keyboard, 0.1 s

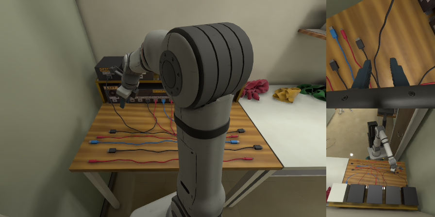R -188 413 516, -35 93 13, 35 0 94, 33. Base. Head -21 41. Camera 1359, 0 66 76, 100 0 0

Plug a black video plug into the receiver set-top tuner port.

> a12 f18 s9 q4
